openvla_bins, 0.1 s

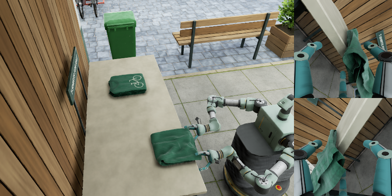R 305 272 1716, -98 20 -4, 13 74 66, 116, tips 0 -67 146, 56 33 146, -57 33 147. L 345 429 1528, -98 20 -5, -12 -74 -66, 117, tips 0 67 147, 58 -33 147, -57 -33 147. Base. Camera 2117, -4 -76 -65

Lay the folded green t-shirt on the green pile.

128 128 127 128 128 128 191 128 132 128 127 127 128 130 127 128 128 127 128 128 128 128 195 128 125 129 126 129 128 129 129 128 128 128 128
